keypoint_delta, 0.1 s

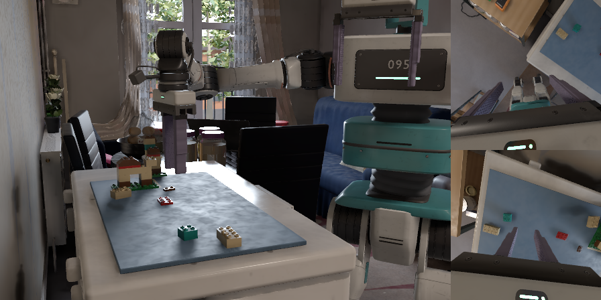R -111 220 982, 0 100 1, -49 0 87, 46. L 292 31 910, 0 100 0, -88 0 47, 128. Base. Camera 371, 0 19 98, 100 0 0

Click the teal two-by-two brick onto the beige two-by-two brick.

R519523450501499499499500498 L500500500500500500500500500 B500500500
